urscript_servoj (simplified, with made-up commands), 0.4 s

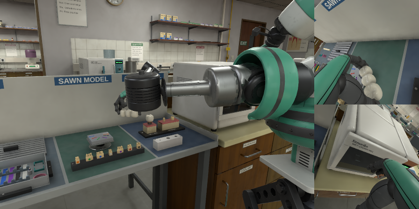R joints 118 35 -76 120 -97 101 -96, 391 -31 333, 0 0 -100, 100 0 0, 96, tips 15 -12 123, 21 106 124, 4 106 125, -13 107 122, -28 104 102. L joints 17 85 -8 104 50 -91 82, 445 548 146, 0 -1 -100, -35 -94 1, 81, tips 15 1 125, 24 -95 126, 6 -95 125, -10 -42 56, -22 -42 50. Torso joints 276. Base. Camera -468 551 411, 96 -14 -24, -14 -99 2
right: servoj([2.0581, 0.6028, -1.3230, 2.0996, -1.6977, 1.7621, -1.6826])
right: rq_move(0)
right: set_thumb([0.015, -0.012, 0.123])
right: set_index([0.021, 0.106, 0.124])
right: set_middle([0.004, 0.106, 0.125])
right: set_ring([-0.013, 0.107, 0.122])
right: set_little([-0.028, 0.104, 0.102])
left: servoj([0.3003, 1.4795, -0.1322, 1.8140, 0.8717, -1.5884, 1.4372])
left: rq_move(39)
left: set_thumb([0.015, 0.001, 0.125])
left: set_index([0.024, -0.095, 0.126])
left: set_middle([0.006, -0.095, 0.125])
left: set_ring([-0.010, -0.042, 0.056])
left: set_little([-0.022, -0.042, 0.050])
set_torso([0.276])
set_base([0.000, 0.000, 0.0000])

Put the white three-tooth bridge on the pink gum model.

right: servoj([2.0602, 0.6015, -1.3212, 2.0989, -1.6955, 1.7644, -1.6822])
left: servoj([0.7606, 1.0915, -0.4128, 1.7424, 0.5565, -1.9663, 1.5120])
left: rq_move(78)
left: set_thumb([0.015, -0.022, 0.125])
left: set_index([0.023, -0.086, 0.127])
left: set_middle([0.006, -0.082, 0.124])
left: set_ring([-0.011, -0.042, 0.057])
left: set_little([-0.021, -0.041, 0.051])
set_base([0.000, 0.000, -0.0001])
